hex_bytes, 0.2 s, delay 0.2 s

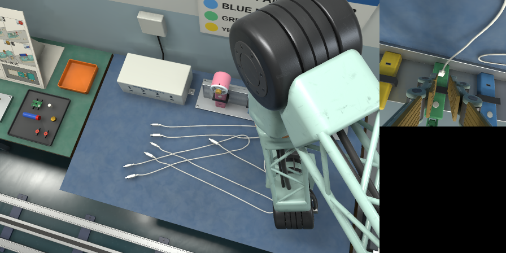R 224 983 340, 15 58 80, -99 4 16, 23. Base. Camera 1060, -8 94 34, 100 9 0

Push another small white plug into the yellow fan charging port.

7C49F28276A48136F4DD9800800800
